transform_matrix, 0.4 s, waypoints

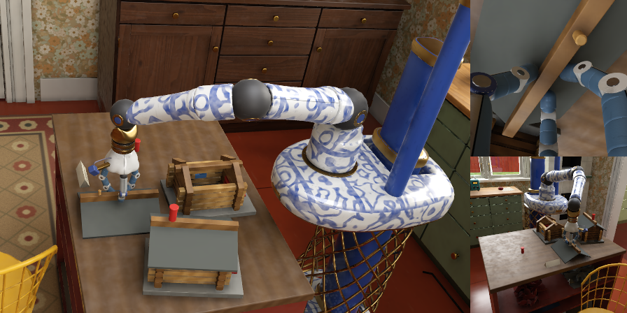R 624 -94 69, 0 0 -100, -4 -100 0, 26, tips 0 -21 147, 18 10 147, -19 11 147. Base. Camera 878 1086 1077, -36 -74 -57, -93 32 17
matrix: 0.999 -0.035 0.003 0.624 -0.035 -0.999 -0.001 -0.094 0.003 0.001 -1.000 0.069; gripper: 0.026; thumb: 0.000 -0.021 0.147; index: 0.018 0.010 0.147; middle: -0.019 0.011 0.147
base: 0.000 0.000 0.000

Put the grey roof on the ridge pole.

matrix: 0.999 -0.035 0.005 0.624 -0.035 -0.999 -0.003 -0.094 0.005 0.003 -1.000 0.069; gripper: 0.000; thumb: 0.000 -0.010 0.142; index: 0.005 0.003 0.140; middle: -0.006 0.003 0.140
